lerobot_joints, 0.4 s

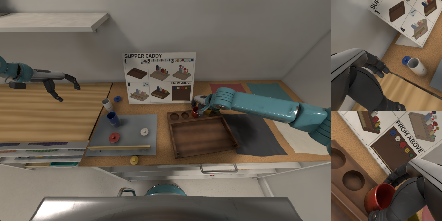R joints 73 47 -88 106 40 -57 57, 527 -174 862, -1 0 -100, 97 26 -1, 58, tips 15 10 124, 21 83 125, 4 84 125. L joints 64 75 -51 88 93 -61 -18, 523 451 1002, 0 -1 -100, -91 42 0, 70, tips 15 -4 125, 21 -90 126, 4 -89 125. Torso joints 307. Base. Head 0 52. Camera 143 0 1356, 62 0 -79, 0 -100 0
{"right_j1.pos": 73.4, "right_j2.pos": 46.6, "right_j3.pos": -87.7, "right_j4.pos": 105.7, "right_j5.pos": 39.6, "right_j6.pos": -56.5, "right_j7.pos": 57.2, "right_grip.pos": 61, "right_thumb_x.pos": 15.5, "right_thumb_y.pos": 9.7, "right_thumb_z.pos": 124.5, "right_index_x.pos": 21.0, "right_index_y.pos": 82.6, "right_index_z.pos": 125.3, "right_middle_x.pos": 3.9, "right_middle_y.pos": 83.8, "right_middle_z.pos": 125.5, "left_j1.pos": 64.4, "left_j2.pos": 75.3, "left_j3.pos": -50.9, "left_j4.pos": 87.9, "left_j5.pos": 92.6, "left_j6.pos": -61.2, "left_j7.pos": -17.6, "left_grip.pos": 73, "left_thumb_x.pos": 14.8, "left_thumb_y.pos": -4.2, "left_thumb_z.pos": 124.6, "left_index_x.pos": 21.1, "left_index_y.pos": -89.6, "left_index_z.pos": 125.8, "left_middle_x.pos": 4.2, "left_middle_y.pos": -89.1, "left_middle_z.pos": 125.3, "t1.pos": 307.4, "forward.pos": 0.0, "left.pos": 0.0, "turn_left.pos": 0.0, "pan.pos": 0.1, "tilt.pos": 52.0}

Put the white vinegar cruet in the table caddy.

{"right_j1.pos": 73.8, "right_j2.pos": 46.7, "right_j3.pos": -87.5, "right_j4.pos": 106.1, "right_j5.pos": 40.1, "right_j6.pos": -57.0, "right_j7.pos": 57.0, "right_grip.pos": 72, "right_thumb_x.pos": 15.5, "right_thumb_y.pos": 4.1, "right_thumb_z.pos": 124.4, "right_index_x.pos": 21.0, "right_index_y.pos": 87.7, "right_index_z.pos": 125.2, "right_middle_x.pos": 3.9, "right_middle_y.pos": 88.9, "right_middle_z.pos": 125.4, "left_j1.pos": 64.4, "left_j2.pos": 75.0, "left_j3.pos": -51.0, "left_j4.pos": 88.0, "left_j5.pos": 92.3, "left_j6.pos": -61.1, "left_j7.pos": -17.3, "left_grip.pos": 71, "left_thumb_x.pos": 14.8, "left_thumb_y.pos": -6.2, "left_thumb_z.pos": 124.6, "left_index_x.pos": 21.1, "left_index_y.pos": -88.6, "left_index_z.pos": 125.8, "left_middle_x.pos": 4.2, "left_middle_y.pos": -86.1, "left_middle_z.pos": 125.3, "t1.pos": 307.4, "forward.pos": -0.2, "left.pos": 0.0, "turn_left.pos": 0.0, "pan.pos": 0.0, "tilt.pos": 52.0}
